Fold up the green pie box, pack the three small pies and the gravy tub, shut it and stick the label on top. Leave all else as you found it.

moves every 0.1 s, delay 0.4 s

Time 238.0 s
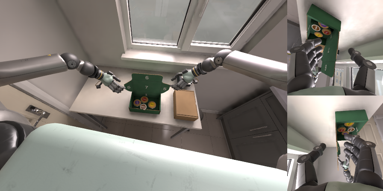C558 R553635359436577509488502401048t500466645i523532647m500531647r477531647e619552282 L457636360559579515468506595068t500545645i523458646m500459647r477458647e367552296 E511558

R491512501t500501500 L509510503t500495500i500503500r500504500
R490512500t500501500 L509511503t500498500i500501500m500501500r500502500
R490511500 L509511503t500494498i500503499m500503499r500503499
R490511499 L509510503t500497500i500501500m500501500r500501500
R492508499 L507507502t500497500i500501500m500502500r500502500
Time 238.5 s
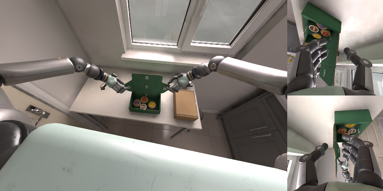C558 R548642358437576511487504401038t500471645i523527646m500526647r477526647e618556282 L461642362559579515468506595044t500533645i523471647m500471647r477471647e370554301 E511558

Lt500494499i500503500m500503500r500504500
R500500499 Lt500499500i500501500m500499500r500499500
L500499498m500499500r500499500
Li500499500r500498500
L500499499500501500500
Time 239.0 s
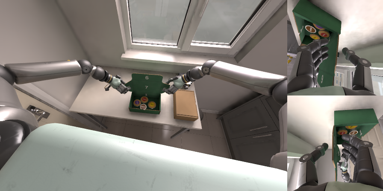C558 R542648359437576511487504401037t500472645i523526647m500526647r477526647e615560285 L466648364559579515468506595036t500528645i523474646m500474646r477474647e374557305 E511558

L500499499t500501500
R502499499
R502499498
hold
hold
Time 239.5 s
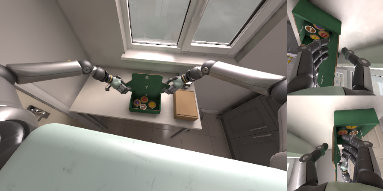C558 R542648359437577512487504401037t500472645i523526647m500526647r477526647e615560285 L466648364559579515468506595035t500527645i523475646m500474646r477474647e374557305 E511558

hold
Rt500503500i500496500m500496500r500495500 Lt500497500i500503500m500503500r500504500
Rt500505500i500494500m500495500r500494500 Lt500495500i500504500m500505500r500505500
Rm500495500r500494500 Li500504500r500505500
Rt500505500i500494500m500495500r500494500 Lt500496500i500504500m500505500r500505500
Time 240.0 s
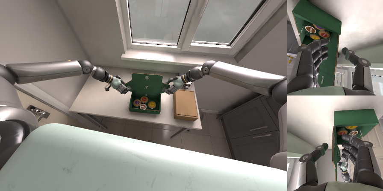C558 R543648359437577511487504401037t500472645i523526647m500526647r477526647e615560285 L466648364559579515469506595036t500527645i523474646m500474646r477474647e374557305 E511558

Rt500505500i500494500m500495500r500494500 Lt500496500i500504500m500505500r500505500
Rt500505500i500494500m500495500r500494500 Lt500496500i500504500m500505500r500505500
Rt500505500i500494500m500495500r500494500 Lt500496500i500504500m500505500r500505500
Rt500505500i500494500m500495500r500494500 Lt500496500i500504500m500505500r500505500
Rt500505500i500494500m500495500r500494499 Lt500496500i500504500m500505500r500505500
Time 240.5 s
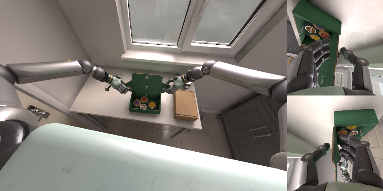C558 R543648359437577511487504401025t500477645i523520647m500520647r477519647e615560285 L466648364559579515469506595025t500522645i523479646m500480646r477480647e374557305 E511558

Rt500505500i500494500m500495500r500493499 Lt500496500i500504500m500505500r500505500
Rt500505500i500494500m500495500r500494500 Lt500496500i500504500m500505500r500505500
Rt500505500i500494500m500495500r500495500 Lt500496500i500504500m500505500r500505500
Rt500505500m500495500 Lt500496500i500504500m500505500r500506500
Rt500499500i500498499m500495500r500499500 Lt500496500i500504500m500505500r500505500
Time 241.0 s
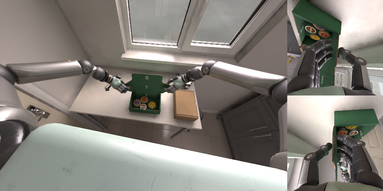C558 R543648359437577511487504401012t500484645i523511647m500513647r477510647e615560285 L466648364559579515469506595012t500517645i523485646m500487647r477487647e374557305 E511558

Rt500503498i500497498m500499499r500497498 Lt500495500i500504500m500504500
Rt500507496i500495497m500498498r500495497 Lt500500501i500504500
Rt500511495i500494497m500497497r500494497 Lt500501500i500505500m500501500
R501499499m500497498 Lt500497499i500501500m500502499r500502499
Lt500492497i500501499m500504498r500504498
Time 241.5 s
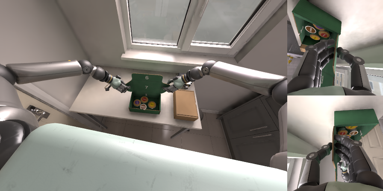C558 R543648359437577511487504401002t500487645i523506647m500506647r477506647e615560285 L466648364559579515469506595001t500512645i523490646m500494647r477495647e374557305 E511558

Lt500488495i500502498m500506497r500506497
Lt500488495i500504498
hold
Lm500506497
hold
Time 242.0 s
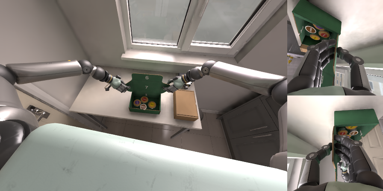C558 R543649359437577511487504401000t500489644i523505647m500506645r477505646e615560285 L466648364559579515469506595000t500512645i523493647m500495647r477496647e374557305 E511558

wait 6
R500499496500505500500 L502499496500496500500
R498500490499515500500 L503500492501489499500
R497500486499521500500 L504501488501484498500
R496500484499523500500 L505501487500482498500e495503493
R495501485498524501500 L505501488500482497500e496503494
R494501487498524502500 L505502490500482497500e497505495
R493502488498523503500 L505502491499483497500e499507497
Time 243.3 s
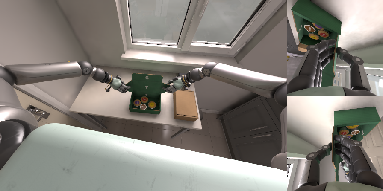C558 R542649357438577517477503403000t500489644i523505646m500506645r477505646e618561281 L466649362558579519462505592000t500511645i523493646m500495647r477496646e373558303 E511558

R492503488498523504500i500497499r500492497 L506501492498483496500e501506500
R491503489497523504500 L506501493497483496500e503505503
R490503491496522505500 L507500495495483496500e505503507
R490503492495522505500 L507500496494484496500m500506498r500508497
R490502494494522506500e493507507 L507500497494484495500
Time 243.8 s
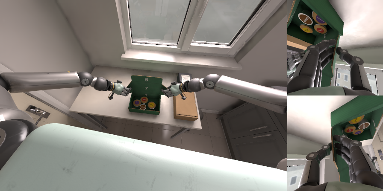C558 R540649352449576540439500421000t500489644i523504646m500506645r477506647e625567272 L468649358553576538434508575000t500511645i523493646m500495647r477495647e370560300 E511558

R489502495494522507500 L507500497495484495500
R489502496494521507500 L507500498496484495500
R489502496494520507500 L507501497497484494500
R488502496495521508500 L507502496498483493500
R488504495498520508500 L507505493502486493500
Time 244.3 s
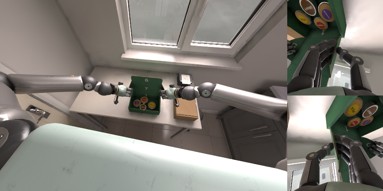C558 R536649348462575554412489454000t500489644i523504646m500506645r477505646e625572270 L471650356546576546416520550000t500511645i523494646m500494647r477494647e372562302 E511558

R489506494501519508500 L505510488507491494500i500501499m500507497r500511495
R489508492505515507500 L502514485510496495500
R491511490509507504500t500508497i500493497r500494498 L499515486511499496500e500527488
R495513488511501502500e502522482 L498514489510500498500i500503499r500509497e501527487
R497515487512499501500e500526480 L497514491510501499500e503527489
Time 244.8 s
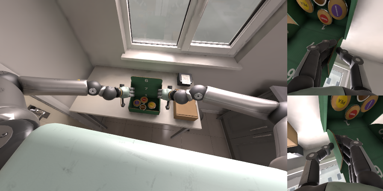C558 R531650347474575561404473492000t500489644i523505647m500506645r477505646e620578274 L475650354539573556408531524000t500510645i523495646m500494647r477494647e374567304 E511558

R498517487513498499500e494529482 L498514492511502499500e506526491
R498521486515497498500e488533482 L498515492512502499500e508528491
R499522487516497497500e485535481 L497515493512501498500
R500518490512498497500e488527485 L498510494509501499500
R500510494
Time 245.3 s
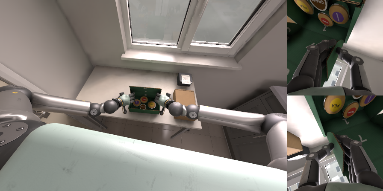C558 R528655343478562575406467501000t500489644i523506647m500506645r477505646e619589267 L475656349541559569409532527000t500510644i523494646m500494647r477495647e374580298 E511558

R500504497502499499500t500507498m500496499r500492497
L501498500501500499500
hold
L500498499i500501500r500509496
hold
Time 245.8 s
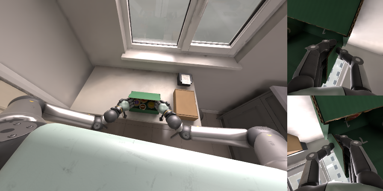C558 R528661339478546586405471492000t500490643i523505647m500507645r477506647e615602259 L474663346544547577410528534000t500510645i523494646m500494647r477495647e378590295 E511558

Rr500491496
hold
L499497499
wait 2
L500498498
hold
